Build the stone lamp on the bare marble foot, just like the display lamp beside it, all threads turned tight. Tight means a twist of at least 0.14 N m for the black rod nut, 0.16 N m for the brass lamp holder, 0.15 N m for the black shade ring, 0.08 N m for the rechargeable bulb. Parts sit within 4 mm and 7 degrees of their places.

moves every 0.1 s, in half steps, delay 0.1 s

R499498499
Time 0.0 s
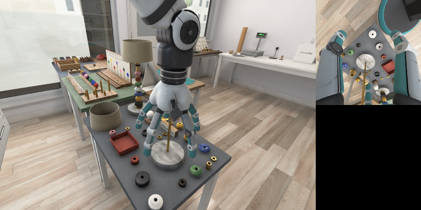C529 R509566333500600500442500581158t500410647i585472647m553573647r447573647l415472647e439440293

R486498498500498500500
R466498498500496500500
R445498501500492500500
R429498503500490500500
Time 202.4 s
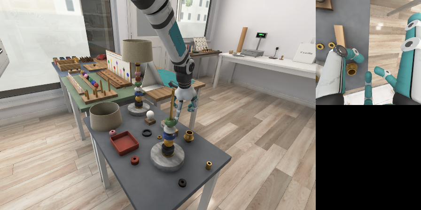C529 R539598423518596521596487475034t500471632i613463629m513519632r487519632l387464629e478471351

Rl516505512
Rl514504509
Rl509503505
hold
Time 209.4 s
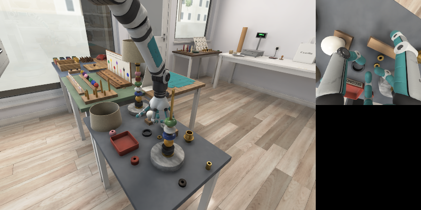C529 R504616419500600500517500401030t500477633i585472647m513519632r487519632l388464630e467478359

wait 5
R486498476
R473498456500502500500
R455502439500508500500
R447510431500516500500
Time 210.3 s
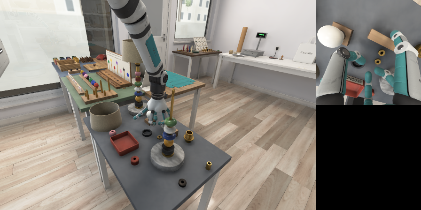C529 R500616413500600500515500401030t500477633i585472646m513519632r487519632l388464630e467474359

R453528445500520500500
R468544467500518500500
R482544484500512500500
R494534495
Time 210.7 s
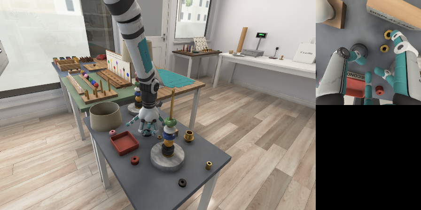C529 R491623403500600500502500400030t500477633i585472646m513519632r487519632l388464630e465470359

R499524499
R500518497
R501508499
hold
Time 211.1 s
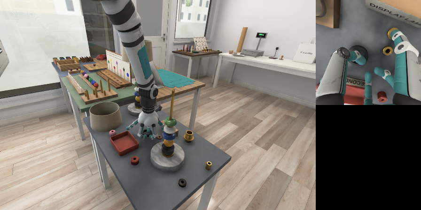C529 R491628403501600500501500400030t500477633i587472646m513519632r487519632l388464630e465476360

R498502496i497501502
Ri495501503
Ri493502504
Ri490503504
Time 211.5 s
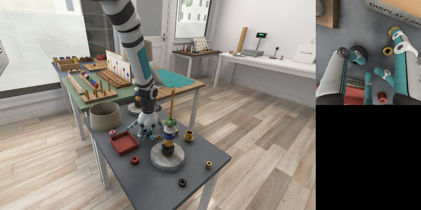C529 R491628403501600501501501400030t500477633i588471646m513519632r487519632l388464630e465476360

R497502497i489503504
R487502505497496503500i492502502
R478504509497494503500i494501501
R472504515499494504500i495499501
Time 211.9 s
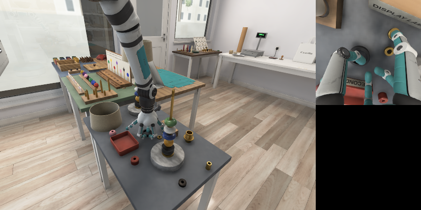C529 R489628404502600500503500400030t500477633i587473646m513519632r487519632l388464630e464476360

R472502515499492504500i492499502
R474500514499492504500i490498503
R478494509499494504500i487498504
R485476505i487498504
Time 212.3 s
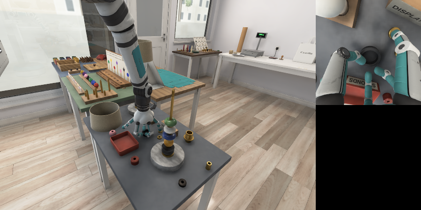C529 R484628408501600500507500400030t500477633i586471646m513519632r487519632l388464630e461477362

R494460500i490500504
R500454497i502502501
R501460499i508502498
R501476499i509501497
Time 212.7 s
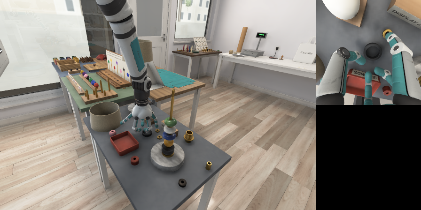C529 R483621408500600500508500400030t500477633i578471650m513519632r487519632l388464630e460471362

hold
hold
R501496499i508498496
R513484495500496500500i527492483
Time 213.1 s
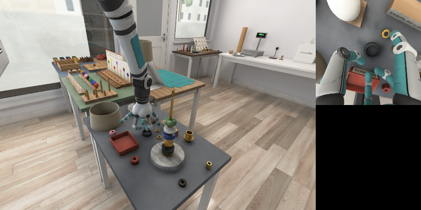C529 R483619408500600500508500400030t500477633i585472647m513519632r487519632l388464630e460468362

R530472495501490499500
R552466500500486500500i517495489
R567466510500486500500i508498494
R566484526500488500500
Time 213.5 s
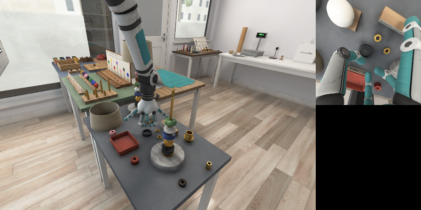C529 R492614408500600500516500401030t500477633i610464631m513519632r487519632l388464630e463466360

R555504538500492500500
R537514534
R521514525
R509508511i501499499
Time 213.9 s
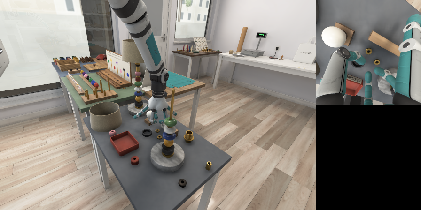C529 R502615416500600499520499402030t500477633i612464630m513519632r487519632l388464630e467474359

hold
hold
R500520497501496499500
R500544497500494500500
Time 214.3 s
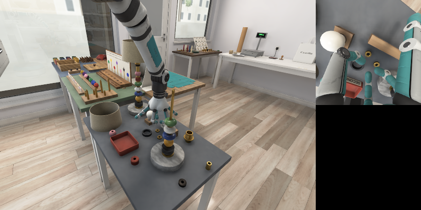C529 R503616417500600500521500402030t500477633i613463629m513519632r487519632l388464630e467477359

R499558499500494500500
R499558499
R498548496
R500532497
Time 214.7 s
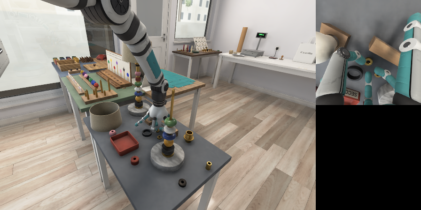C529 R503629417500600499524499403030t500477633i613463629m513519632r487519632l388464630e466489358

R500522497
R500518497
R500510497
hold
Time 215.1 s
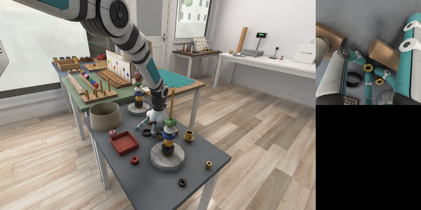C529 R503633417500600500524500403030t500478632i613463629m513519632r487519632l388464630e466496357

Rt500499501m501500501
Rr499501501
Rt500500501m500499501r500499501l499500499
Rt500504501m498496501r502497501
hold
Rt500504501m498496501r503497501
Rt500504500m498496500r503497500
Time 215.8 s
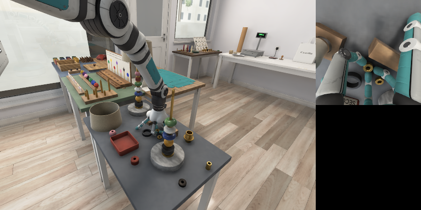C529 R503633417500600500524500403024t500481632i613463629m511516632r488516632l389464631e466496357

Rt500499500m501500500r501499500
Rt500503498i499501501m498497498r502498498l499499499
Rt500507495i496501504m496495496r504495496l502500502
Rt500510493i493502506m494492494r505493494l505502504
Rt500509494m495493495r505493495l508503506
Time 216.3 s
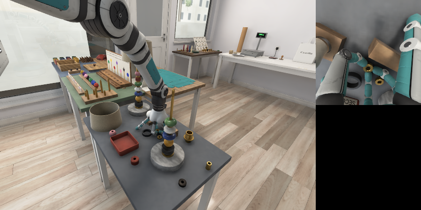C529 R503633417500600500524500403019t500483631i612464630m510515631r489515631l389464631e466496357

Ri494502505l506502505
Ri494502505l506502505
R498502496l506502505
R498500496
R498486496
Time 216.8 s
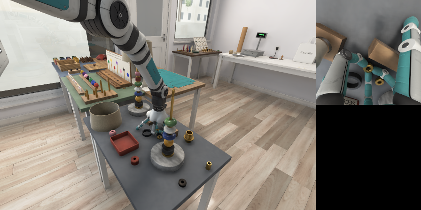C529 R503633417500600500524500403018t500483631i609465633m510515631r490514631l391465633e466496357

R498466496500498500500
R503438491500496500500i494502505m495492495l506502505
R508414486500492500500i494502504l506502504
R518394475500484500500l506502504
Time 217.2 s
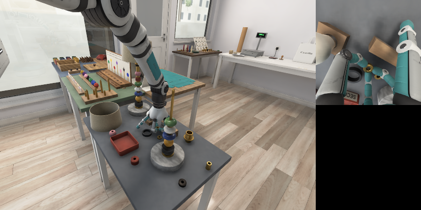C529 R503624416500600500526500404018t500483631i602467638m510514631r489514631l397467638e468482358

R523384467499476501500
R527382462499472501500i496501502l504501502
R528382461500472500500i495501503l504501502
R528380461499474499500
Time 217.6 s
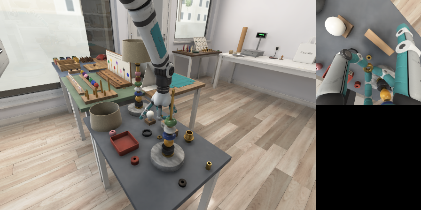C529 R508603410500600501541501409018t500483631i598468641m510514632r489514631l403469641e470463355

R528380461497474500500i496501502l504501502
R527382462499474501500
R528382461499474501500
R524384457499472501500i498501501l503501501
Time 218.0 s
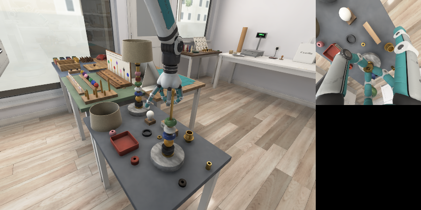C529 R514577402500600501558500419018t500483631i592470644m510514632r489514631l407470644e470441346

R521388448499470501500
R510396433500470500500
R500408418499470499500
R487428408497470500500
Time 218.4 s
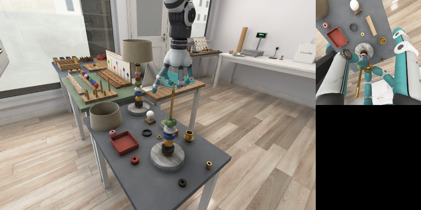C529 R518553391500600501575500433018t500483631i591470645m510514632r489514631l410471645e467423334

R481448409499474501500
R482470426499482501500
R485484448500488500500
R492494473
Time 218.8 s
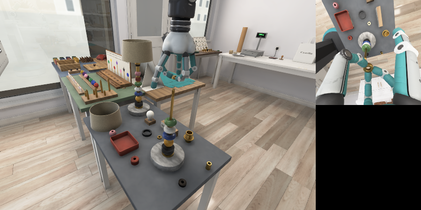C529 R515541373500600500586500449018t500483631i591470645m510514632r489514631l411471645e461409321

Ri499501500m496492494r506495496
hold
R499498499499500501500
hold
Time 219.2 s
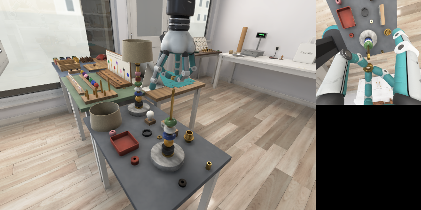C529 R514541370500600500587500451018t500483631i589471645m510514632r490514631l411471645e460408320

hold
R500518497t500507495r504495496
R500536497t500506496m496494495r504496497
R501538499
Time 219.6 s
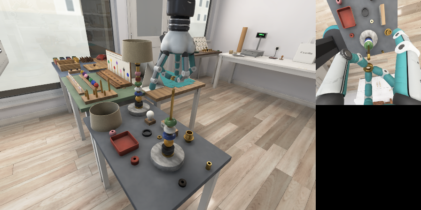C529 R514544370499600500587500451018t500483631i589471645m510514632r490514631l411471645e461410321

R501530499t500505497m496495496r503497498
R498522496501500499500
R498518496m497495496
R498522496t500505497m497495497
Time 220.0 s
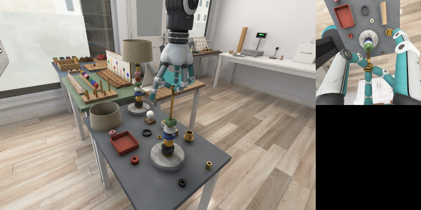C529 R514550370500600500587500451019t500483632i589471645m510514632r490514632l411471645e463412323

R500526497t500504497
R500526497
R499522499r503498498
R499512499
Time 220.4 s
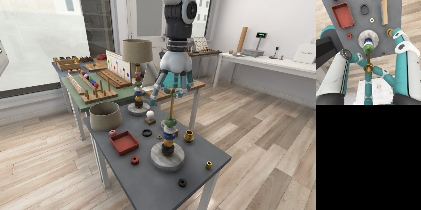C529 R514555370500600500587500451019t500483632i589471645m510514632r490514632l411471645e466415325

hold
R498500496
hold
hold
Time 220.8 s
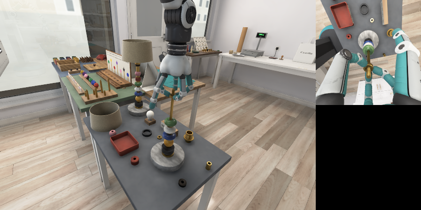C529 R514557370500600500587500451019t500483632i589471645m511514632r490515632l411471645e466416326

hold
Rm501502500r502497498l501500501
Rm502503501
Rm503504503
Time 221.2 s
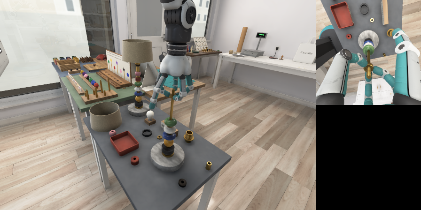C529 R514557370500600500587500451020t500483631i589471645m511516632r490515632l411471645e466416326

Rt500503498m503504503
Rm503504503
Rm503504503l500500499
Rm503504503
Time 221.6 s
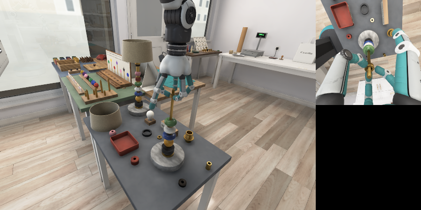C529 R514557370500600500587500451023t500484631i589471645m515521636r490515632l412471646e466416326

hold
hold
R501502499505500494500m504506503
R500508497510500490500l500500501
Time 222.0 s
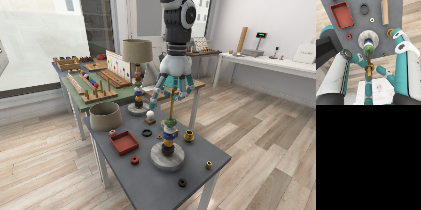C529 R514558370500600501587500451026t500484631i589471645m517524638r490515632l411471645e466416326

R500510497514500485500m503504502
R500508497515500484500
R500508497516500482500
R500510497516500482500
